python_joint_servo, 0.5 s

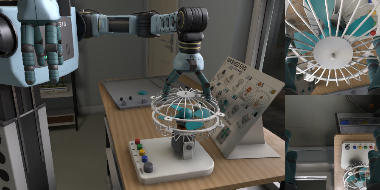R joints -15 111 46 121 -57 103 101, 343 -293 370, 0 0 -100, -57 82 0, 112, tips 19 -66 131, 19 66 131, -19 66 131, -19 -66 131. L joints 90 14 -82 67 -93 98 -108, 548 49 225, 0 1 -100, -95 -32 0, 112, tips 17 65 131, 19 -66 131, -19 -64 131, -19 64 131. Torso joints 733. Base. Camera 676 -653 483, -34 88 -34, 93 36 1
right.servo_j([-0.264, 1.933, 0.806, 2.114, -0.987, 1.798, 1.769])
right.gripper.move(0.112)
right.move_thumb(0.019, -0.066, 0.131)
right.move_index(0.019, 0.066, 0.131)
right.move_middle(-0.019, 0.066, 0.131)
right.move_ring(-0.019, -0.066, 0.131)
left.servo_j([1.579, 0.240, -1.428, 1.171, -1.624, 1.714, -1.885])
left.gripper.move(0.112)
left.move_thumb(0.017, 0.065, 0.131)
left.move_index(0.019, -0.066, 0.131)
left.move_middle(-0.019, -0.064, 0.131)
left.move_ring(-0.019, 0.064, 0.131)
torso.move(0.733)
base.move(0.000, 0.000, 0.000)

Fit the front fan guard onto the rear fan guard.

right.servo_j([-0.264, 1.931, 0.805, 2.114, -0.988, 1.798, 1.768])
left.servo_j([1.563, 0.243, -1.436, 1.178, -1.637, 1.689, -1.885])
left.gripper.move(0.111)
left.move_thumb(0.019, 0.064, 0.132)
left.move_index(0.019, -0.064, 0.132)
left.move_middle(-0.019, -0.064, 0.132)
left.move_ring(-0.019, 0.062, 0.132)
